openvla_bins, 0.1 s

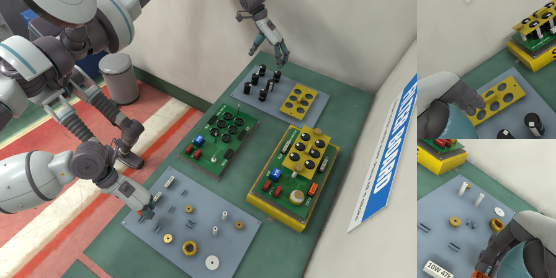R -215 223 876, -2 58 81, 84 45 -30, 10, tips 21 42 152, 35 72 155, 9 73 154. L 251 -354 1181, -2 59 81, -84 -45 31, 119, tips 21 14 152, 30 -130 154, 6 -130 154. Base. Camera 1721, 2 -58 -81

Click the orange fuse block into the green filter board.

142 117 131 128 128 128 0 128 128 128 128 128 128 128 128 128 128 128 128 128 128 128 255 128 128 128 128 128 128 128 128 128 128 128 128
